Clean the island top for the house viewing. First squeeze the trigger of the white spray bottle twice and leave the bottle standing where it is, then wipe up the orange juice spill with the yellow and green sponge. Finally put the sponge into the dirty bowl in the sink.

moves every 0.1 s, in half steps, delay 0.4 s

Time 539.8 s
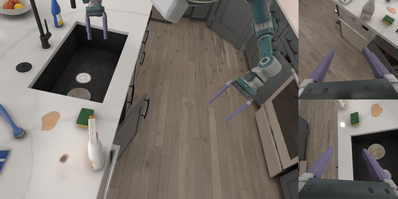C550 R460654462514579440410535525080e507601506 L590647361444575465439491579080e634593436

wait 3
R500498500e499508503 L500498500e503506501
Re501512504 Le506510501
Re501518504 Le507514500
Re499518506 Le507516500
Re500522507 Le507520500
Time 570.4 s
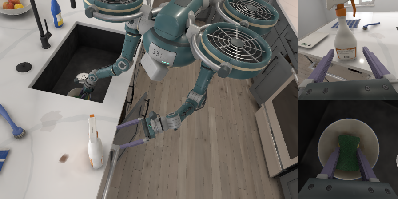C550 R426772457456589491481500598048e496684459 L498690350408530477475500597080e588682406

hold
hold
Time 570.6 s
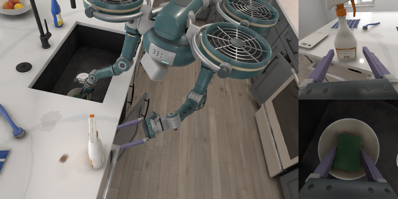C550 R426772457456589491481500598067e496684459 L498690350408530477475500597080e588682406

hold
R500490500
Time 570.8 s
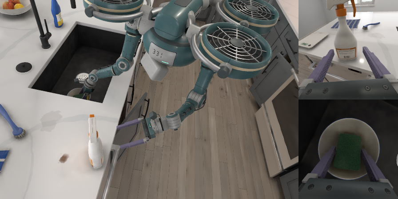C550 R426772457456589491481500598069e496684459 L498690350408530477475500597080e588682406

R503478501
R506458501
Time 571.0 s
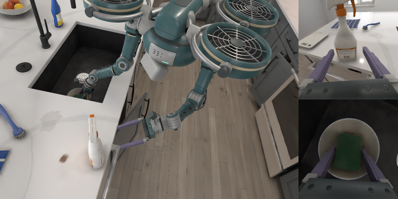C550 R426772457456589491481500598069e496684459 L498690350408530477475500597080e588682406

R508446502
R506458501e520492465
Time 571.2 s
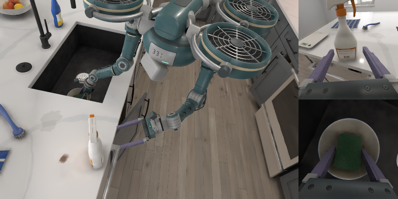C550 R426772457456589491481500598069e496684459 L498690350408530477475500597080e588682406

Re497486459
R499498498e480482456
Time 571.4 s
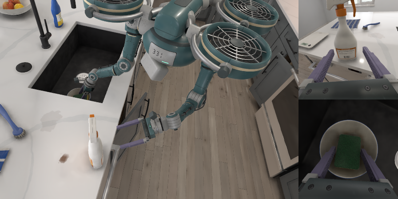C550 R426769457456589491481500598069e497684458 L498690350408530477475500597080e588682406

Re477480458
Re474480460
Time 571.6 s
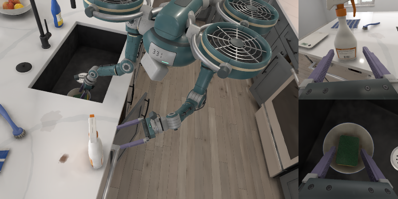C550 R427763457456589491481500598069e501683456 L498690350408530477475500597080e588682406

Re471478464
Re469476468
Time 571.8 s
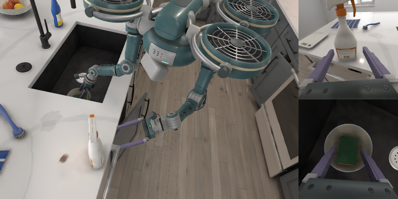C550 R427762457455589491481500598069e501682452 L498690350408530477475500597080e588682406

Re467476472
R500498500502500499503e467474472
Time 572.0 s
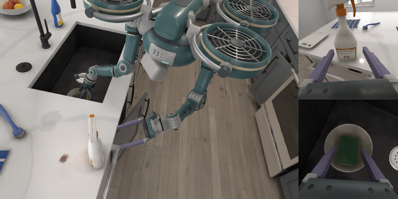C550 R427762457456589491481500598069e499680448 L498690350408530477475500597080e588682406

R503470501e483470463
R507436500500500500509e503466453
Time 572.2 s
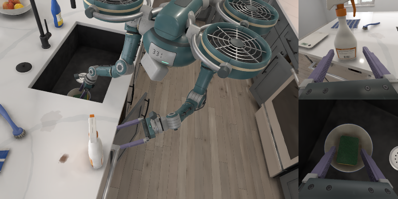C550 R427762457456589491481500598069e497678444 L498690350408530477475500597080e588683406

R510412501e515464450
R508408502500500500511e514464455
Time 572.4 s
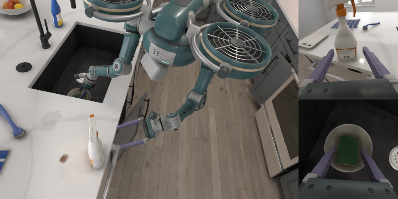C550 R427762457455589491481500598069e493676441 L498690350408530477475500597080e588682406

R504424502e510470467
R503450501e504480481
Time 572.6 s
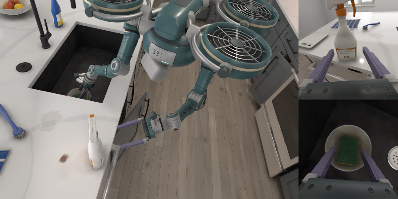C550 R427759457456589491481500598069e491673438 L498690350408530477475500597080e588682406

R503474501e503490491
Re501496497
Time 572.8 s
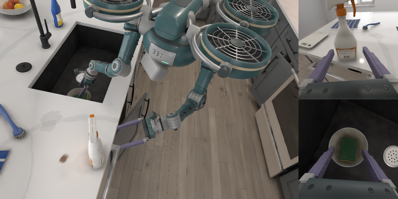C550 R429750457455589491481500598079e492670433 L498690350408530477475500597080e588683406

hold
hold
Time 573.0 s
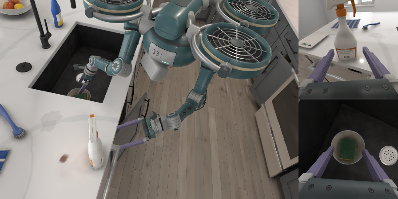C550 R429743458456589491481500598080e493667430 L498690350408530477475500597080e588682406

hold
hold
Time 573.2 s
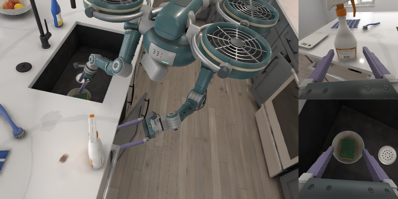C550 R429741458456589491481500598080e494665428 L498690350408530477475500597080e588682406

hold
hold
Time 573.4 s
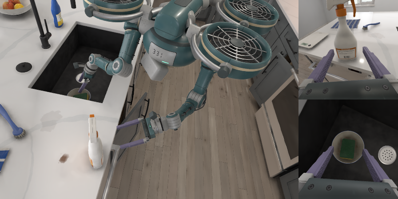C550 R429741457456589491481500598080e494665428 L498690350408530477475500597080e588682406

hold
hold
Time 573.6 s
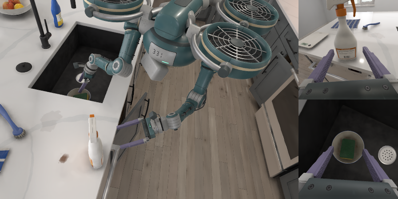C550 R429741458456589491481500598080e494665428 L498690350408530477475500597080e588682406

hold
hold
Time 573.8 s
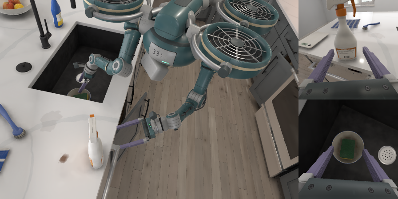C550 R429741458456589491481500598080e494665428 L498690350408530477475500597080e588682406

hold
hold
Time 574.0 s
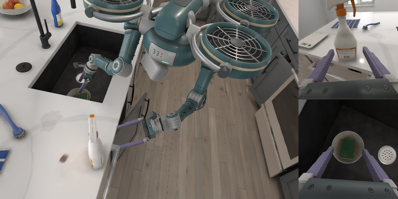C550 R429741458456589491481500598080e494665428 L498690350408530477475500597080e588682406

hold
hold
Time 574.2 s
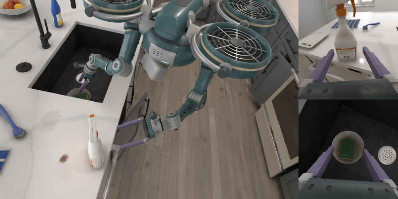C550 R429741458456589491481500598080e494665428 L498690350408530477475500597080e588682406

hold
hold
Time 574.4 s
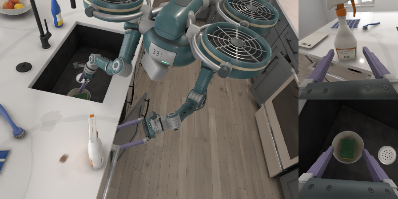C550 R429741458456589491481500598080e494665428 L498690350408530477475500597080e588682406

hold
hold
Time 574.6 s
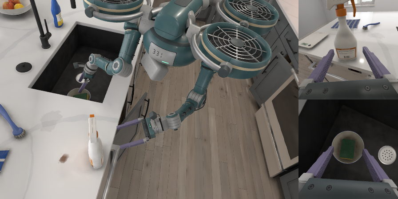C550 R429741458456589491481500598080e494665428 L498690350408530477475500597080e588682406

done
